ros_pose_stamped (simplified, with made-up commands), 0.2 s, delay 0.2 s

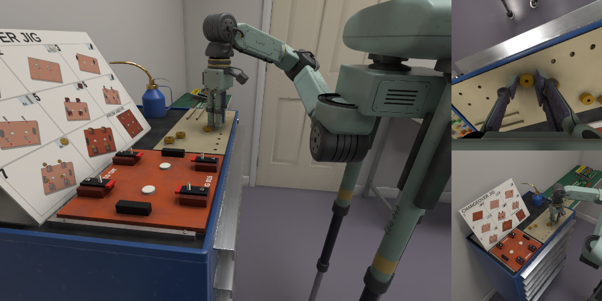R 544 -104 37, 0 0 -100, 36 93 0, 34. Base. Camera 448 582 260, 9 -90 -43, -99 -11 3
pose: {position: {x: 0.5435, y: -0.1042, z: 0.0374}, orientation: {x: 0.181, y: 0.983, z: 0.001, w: 0.000}}
gripper: {position: 0.0335}
base: {forward: 0.0000, left: 0.0000, turn_left: 0.000}

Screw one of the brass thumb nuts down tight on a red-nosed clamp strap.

pose: {position: {x: 0.5436, y: -0.1043, z: 0.0370}, orientation: {x: 0.181, y: 0.984, z: 0.001, w: 0.000}}
gripper: {position: 0.0145}
base: {forward: -0.0002, left: -0.0002, turn_left: 0.000}
